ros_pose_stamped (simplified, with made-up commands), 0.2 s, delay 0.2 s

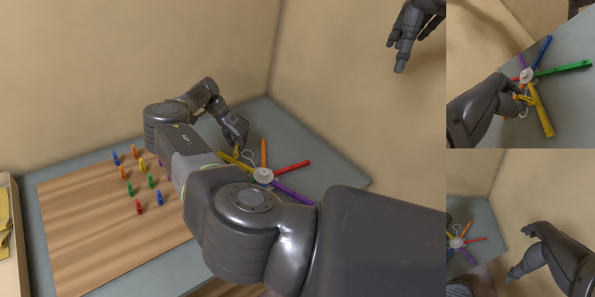R 435 45 505, -1 0 -100, 100 0 -1, 96, tips 15 -12 123, 21 106 124, 4 106 125, -13 107 122, -28 104 102. L 506 362 76, 12 -13 -98, 25 96 -9, 1, tips 15 -37 124, 16 -60 125, 7 -45 63, -10 -43 56, -22 -41 51. Base. Camera -176 200 741, 69 21 -69, 33 -94 4
right_pose: {position: {x: 0.4351, y: 0.0451, z: 0.5053}, orientation: {x: -0.707, y: -0.707, z: 0.004, w: 0.001}}
right_gripper: {position: 0.0960}
right_thumb: {thumb_x: 0.0149, thumb_y: -0.0120, thumb_z: 0.1231}
right_index: {index_x: 0.0211, index_y: 0.1056, index_z: 0.1242}
right_middle: {middle_x: 0.0039, middle_y: 0.1063, middle_z: 0.1253}
right_ring: {ring_x: -0.0125, ring_y: 0.1067, ring_z: 0.1216}
right_little: {little_x: -0.0282, little_y: 0.1044, little_z: 0.1022}
left_pose: {position: {x: 0.5063, y: 0.3624, z: 0.0763}, orientation: {x: 0.120, y: 0.989, z: -0.056, w: 0.069}}
left_gripper: {position: 0.0007}
left_thumb: {thumb_x: 0.0153, thumb_y: -0.0371, thumb_z: 0.1239}
left_index: {index_x: 0.0163, index_y: -0.0601, index_z: 0.1251}
left_middle: {middle_x: 0.0067, middle_y: -0.0454, middle_z: 0.0625}
left_ring: {ring_x: -0.0100, ring_y: -0.0426, ring_z: 0.0560}
left_little: {little_x: -0.0217, little_y: -0.0413, little_z: 0.0511}
base: {forward: 0.0000, left: 0.0000, turn_left: 0.000}

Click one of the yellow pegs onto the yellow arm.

right_pose: {position: {x: 0.4352, y: 0.0449, z: 0.5053}, orientation: {x: -0.707, y: -0.707, z: 0.004, w: 0.000}}
left_pose: {position: {x: 0.5058, y: 0.3627, z: 0.0638}, orientation: {x: 0.123, y: 0.988, z: -0.060, w: 0.070}}
left_gripper: {position: 0.0003}
left_thumb: {thumb_x: 0.0161, thumb_y: -0.0466, thumb_z: 0.1208}
left_index: {index_x: 0.0176, index_y: -0.0501, index_z: 0.1220}
left_middle: {middle_x: 0.0066, middle_y: -0.0454, middle_z: 0.0624}
left_ring: {ring_x: -0.0102, ring_y: -0.0428, ring_z: 0.0556}
left_little: {little_x: -0.0213, little_y: -0.0411, little_z: 0.0517}
base: {forward: 0.0000, left: -0.0001, turn_left: 0.000}
